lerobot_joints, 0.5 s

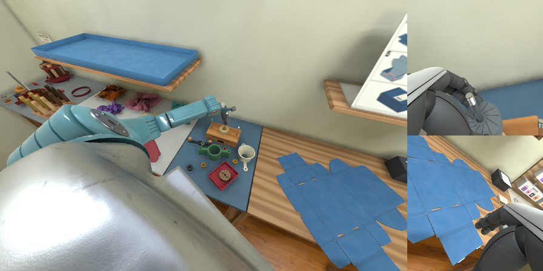R joints -13 42 9 116 36 -63 12, 385 -397 155, 0 0 -100, 100 0 0, 96, tips 15 -12 123, 21 106 124, 4 106 125. L joints 26 43 -26 86 20 -57 76, 567 389 168, 29 -26 -92, -72 -70 -3, 48, tips 15 -13 124, 24 -75 125, 6 -76 125. Torso joints 446. Base. Head 47 50. Camera 82 56 699, 44 47 -77, 73 -68 0
{"right_j1.pos": -13.0, "right_j2.pos": 42.1, "right_j3.pos": 8.7, "right_j4.pos": 115.6, "right_j5.pos": 36.0, "right_j6.pos": -62.9, "right_j7.pos": 12.2, "right_grip.pos": 100, "right_thumb_x.pos": 15.0, "right_thumb_y.pos": -12.0, "right_thumb_z.pos": 123.1, "right_index_x.pos": 21.2, "right_index_y.pos": 105.6, "right_index_z.pos": 124.3, "right_middle_x.pos": 4.0, "right_middle_y.pos": 106.3, "right_middle_z.pos": 125.3, "left_j1.pos": 26.1, "left_j2.pos": 42.7, "left_j3.pos": -26.3, "left_j4.pos": 86.4, "left_j5.pos": 19.5, "left_j6.pos": -56.7, "left_j7.pos": 75.9, "left_grip.pos": 50, "left_thumb_x.pos": 15.0, "left_thumb_y.pos": -12.6, "left_thumb_z.pos": 124.5, "left_index_x.pos": 24.1, "left_index_y.pos": -75.4, "left_index_z.pos": 125.4, "left_middle_x.pos": 6.2, "left_middle_y.pos": -76.0, "left_middle_z.pos": 125.0, "t1.pos": 446.4, "forward.pos": 0.0, "left.pos": 0.0, "turn_left.pos": 0.0, "pan.pos": 46.9, "tilt.pos": 50.0}

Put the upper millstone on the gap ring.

{"right_j1.pos": -13.1, "right_j2.pos": 42.1, "right_j3.pos": 8.7, "right_j4.pos": 115.5, "right_j5.pos": 36.0, "right_j6.pos": -62.8, "right_j7.pos": 12.1, "right_grip.pos": 100, "right_thumb_x.pos": 15.0, "right_thumb_y.pos": -12.0, "right_thumb_z.pos": 123.1, "right_index_x.pos": 21.2, "right_index_y.pos": 105.6, "right_index_z.pos": 124.3, "right_middle_x.pos": 4.0, "right_middle_y.pos": 106.3, "right_middle_z.pos": 125.3, "left_j1.pos": 24.6, "left_j2.pos": 38.2, "left_j3.pos": -27.4, "left_j4.pos": 77.1, "left_j5.pos": 15.1, "left_j6.pos": -47.9, "left_j7.pos": 76.2, "left_grip.pos": 35, "left_thumb_x.pos": 16.8, "left_thumb_y.pos": -35.0, "left_thumb_z.pos": 121.3, "left_index_x.pos": 22.9, "left_index_y.pos": -62.8, "left_index_z.pos": 123.3, "left_middle_x.pos": 6.8, "left_middle_y.pos": -67.0, "left_middle_z.pos": 122.1, "t1.pos": 446.9, "forward.pos": 0.1, "left.pos": 0.0, "turn_left.pos": 0.0, "pan.pos": 46.8, "tilt.pos": 50.0}
